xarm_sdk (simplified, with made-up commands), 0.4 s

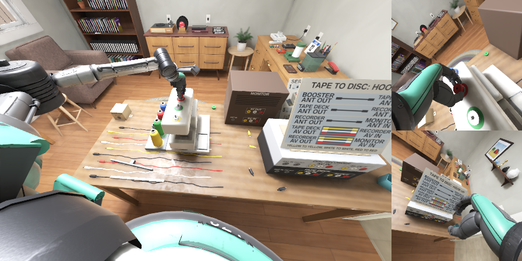R 314 -398 544, 14 0 -99, 99 0 14, 44, tips 16 17 125, 24 76 125, 6 76 125, -10 40 66, -21 39 59. L 582 288 263, 0 3 -100, -98 -18 0, 21, tips 15 -27 124, 24 -61 125, 6 -65 125, -10 -43 56, -22 -42 51. Base. Head 20 48. Camera 93 26 644, 59 23 -77, 34 -94 -2
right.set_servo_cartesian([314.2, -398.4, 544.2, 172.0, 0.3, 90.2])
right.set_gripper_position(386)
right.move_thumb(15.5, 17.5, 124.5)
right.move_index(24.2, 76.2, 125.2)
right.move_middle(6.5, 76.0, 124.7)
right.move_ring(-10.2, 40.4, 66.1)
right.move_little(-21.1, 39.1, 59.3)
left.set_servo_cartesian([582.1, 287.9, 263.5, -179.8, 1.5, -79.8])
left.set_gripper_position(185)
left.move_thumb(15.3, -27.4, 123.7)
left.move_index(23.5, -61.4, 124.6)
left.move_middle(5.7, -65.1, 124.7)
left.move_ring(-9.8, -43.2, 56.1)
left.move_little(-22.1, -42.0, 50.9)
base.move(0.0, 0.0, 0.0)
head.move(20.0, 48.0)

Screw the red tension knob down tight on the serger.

right.set_servo_cartesian([314.3, -397.9, 544.3, 172.0, 0.3, 90.2])
right.set_gripper_position(390)
right.move_thumb(15.5, 17.3, 124.5)
right.move_index(24.2, 76.3, 125.2)
right.move_middle(6.4, 75.5, 124.7)
right.move_ring(-10.3, 40.5, 65.4)
right.move_little(-20.6, 38.9, 59.1)
left.set_servo_cartesian([582.1, 289.3, 264.3, -180.3, 1.1, -96.1])
left.set_gripper_position(54)
left.move_thumb(14.5, -40.4, 120.2)
left.move_index(22.5, -56.2, 123.2)
left.move_middle(5.5, -58.5, 122.3)
left.move_ring(-10.0, -42.7, 55.8)
left.move_little(-21.7, -41.9, 51.0)
base.move(-0.2, 0.1, 0.0)
